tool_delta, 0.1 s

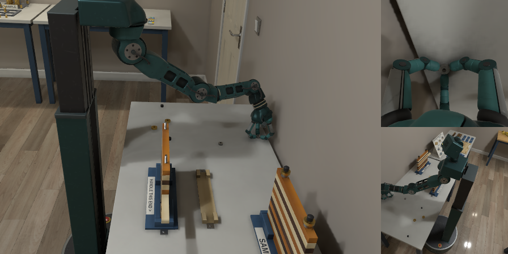R 365 867 1437, 0 100 0, -83 0 55, 23, tips 0 -20 136, 17 10 136, -18 10 136. Base. Camera 864, 3 50 87, 100 -6 0

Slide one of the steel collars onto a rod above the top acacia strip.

R500500501500500500493t500502500i497498500m503498500 B500500500
